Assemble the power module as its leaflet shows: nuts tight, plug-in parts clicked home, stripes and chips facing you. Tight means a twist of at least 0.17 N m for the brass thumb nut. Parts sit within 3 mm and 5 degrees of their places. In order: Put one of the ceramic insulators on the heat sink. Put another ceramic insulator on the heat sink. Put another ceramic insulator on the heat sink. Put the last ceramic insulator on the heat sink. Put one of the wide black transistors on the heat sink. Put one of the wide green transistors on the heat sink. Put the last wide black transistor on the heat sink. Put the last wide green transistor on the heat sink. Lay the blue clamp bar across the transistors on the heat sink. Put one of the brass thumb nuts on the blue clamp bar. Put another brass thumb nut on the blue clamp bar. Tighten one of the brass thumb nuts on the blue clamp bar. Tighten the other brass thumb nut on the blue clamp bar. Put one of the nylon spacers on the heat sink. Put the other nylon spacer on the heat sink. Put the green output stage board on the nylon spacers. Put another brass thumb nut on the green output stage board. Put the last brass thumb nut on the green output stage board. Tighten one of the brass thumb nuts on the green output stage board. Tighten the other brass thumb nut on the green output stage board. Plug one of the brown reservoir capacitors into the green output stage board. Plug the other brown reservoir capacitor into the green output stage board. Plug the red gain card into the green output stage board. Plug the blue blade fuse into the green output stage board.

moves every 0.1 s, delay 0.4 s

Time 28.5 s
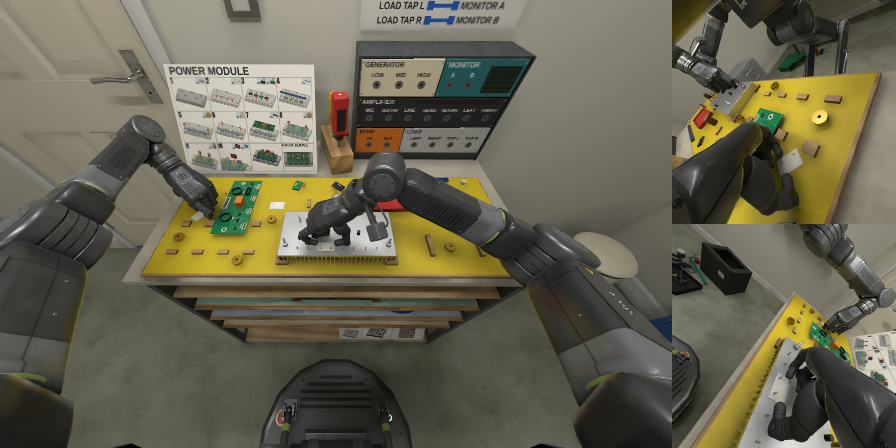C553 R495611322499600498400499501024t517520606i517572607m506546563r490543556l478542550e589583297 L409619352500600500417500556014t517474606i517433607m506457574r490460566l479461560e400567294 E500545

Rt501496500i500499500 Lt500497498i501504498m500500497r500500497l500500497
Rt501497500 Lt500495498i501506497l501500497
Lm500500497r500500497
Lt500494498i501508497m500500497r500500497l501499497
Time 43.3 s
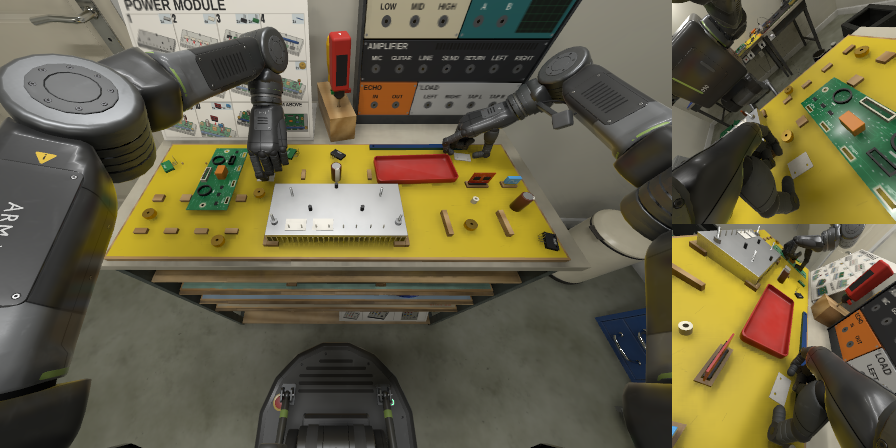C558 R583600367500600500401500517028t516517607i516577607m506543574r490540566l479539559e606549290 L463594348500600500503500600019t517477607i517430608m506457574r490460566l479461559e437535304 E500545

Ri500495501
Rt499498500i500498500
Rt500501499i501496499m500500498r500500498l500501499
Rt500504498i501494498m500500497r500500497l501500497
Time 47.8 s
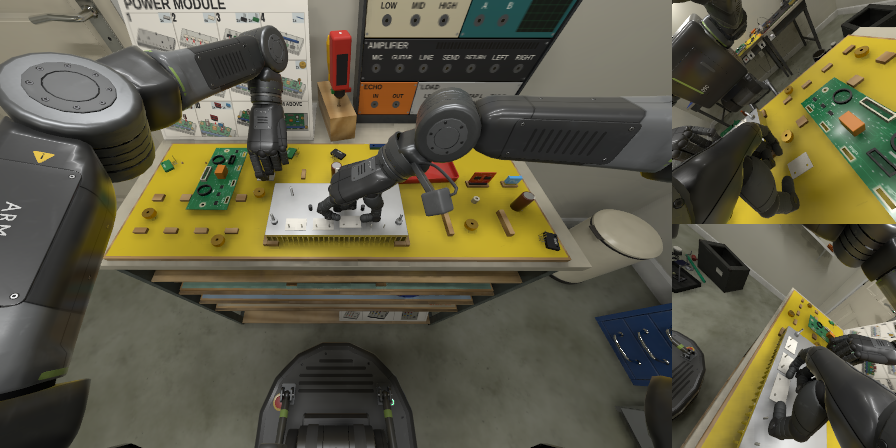C558 R508590310499600499400499504022t517521607i517572608m506545563r490542556l478542551e606533288 L463593348500600500503500600019t517477607i517430608m506457574r490460566l479461559e437535304 E500545

R499504499 L500512498500499500500
R499505499 L500514498
R500503499 L499511499
R500501499500500499500 L499508499
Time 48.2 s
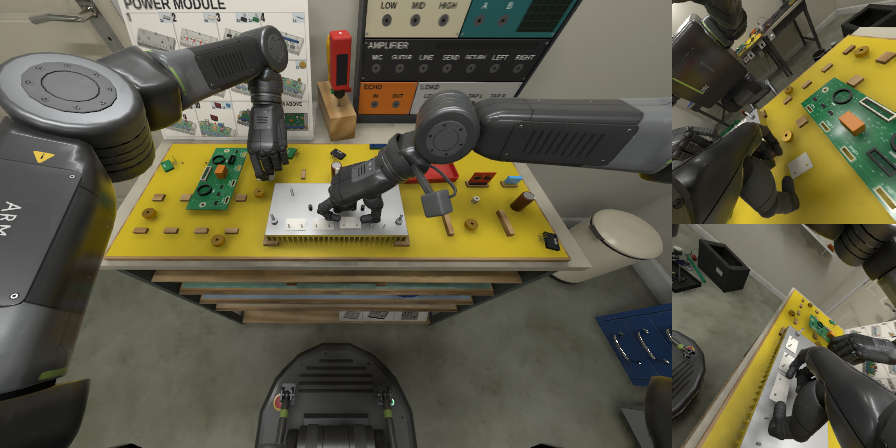C558 R508590310499600499400499504022t517521607i517572608m506545563r490542556l478542551e606533288 L463593348500600500503500600019t517477607i517430608m506457574r490460566l479461559e437535304 E500545

L499505499
hold
L500501499
hold
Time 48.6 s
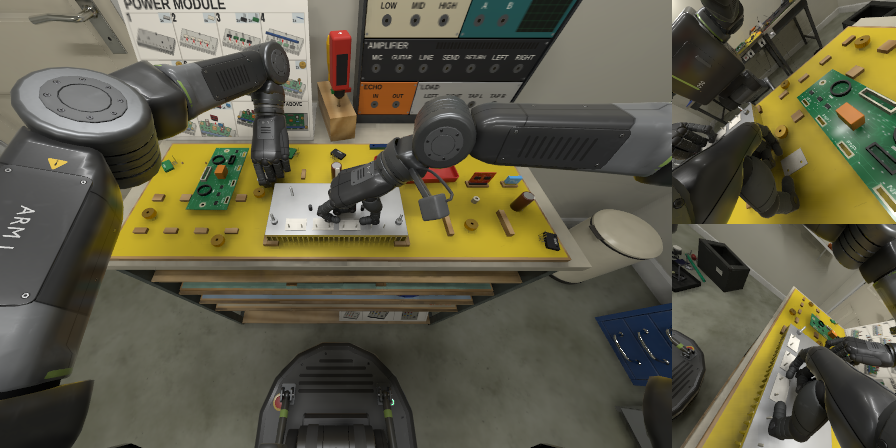C558 R508592310499600499400499504022t516521606i517572607m506545563r490542556l478542551e606534288 L463599348500600500502500600019t517477607i517430608m506457574r490460566l479461559e437538305 E500545

Lt500499499
Rt500504499i501494498r500501500 Lt500497499i500503500
Rt500501500i500498500 Lt501495499i501505500
R500500499t500499500i500501500r500499500 Lt501496500
Rt500498500r500499500 Li500505500
R500500499500500500500t500497500i500503500 Lt500498501i500504501
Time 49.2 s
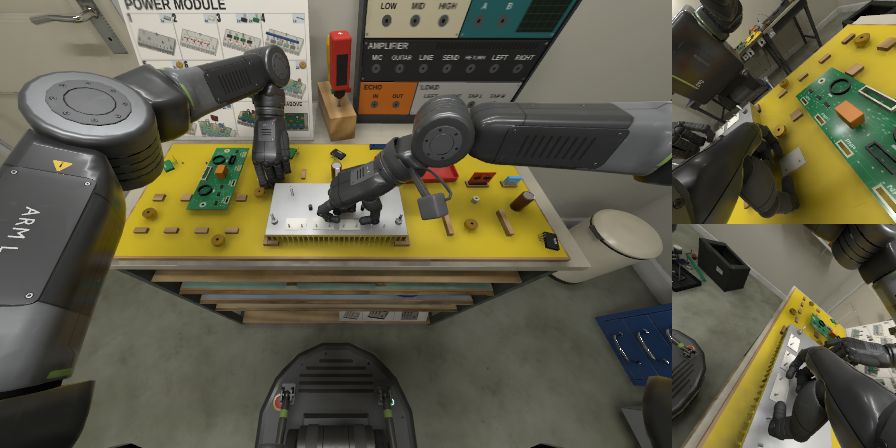C558 R508592310499600499400499505022t516521607i517572607m506545563r490542556l478542551e605534289 L463600348500600500502500600018t517477606i517430607m506457574r490460566l479461559e437539305 E500545

Rt499497500i499503500 Lt500498500i500504500
Rt498496501i499505500 Lt500497500i500502500
Rt498496501i499505500 L499501499t500500499
Rt499496501 Lt500498498i501504498m500500498r500499498l500499498
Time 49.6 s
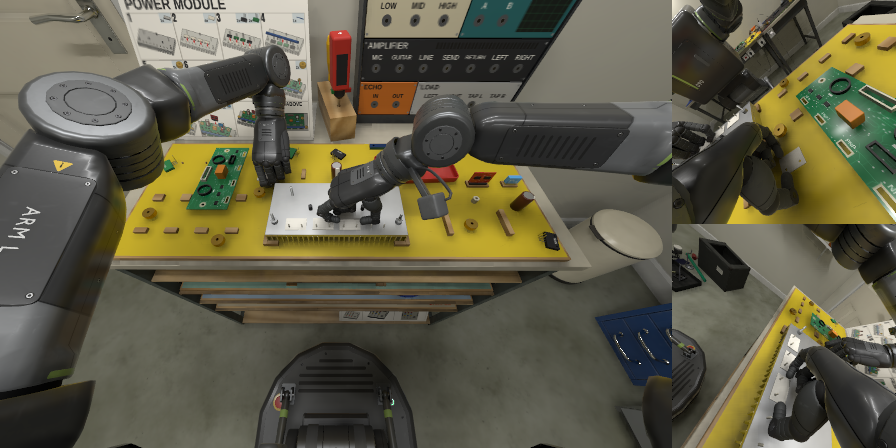C558 R508592310500600499400500504023t516520606i517572607m506545563r490542556l478542551e605534289 L463600348500600500502500600012t518472606i517434607m506457574r490460566l479461559e437539305 E500545

Ri499504501 Lt500496497i501506497m500500497r500500497l501500497
Rt501496500 Lt500495498i501506498m500500497r500500497l501499497
Ri499504501 Lt500494498i501507498m500500497r500500497l501499497
Rt501496500i499505501 Lm500500497r500500497
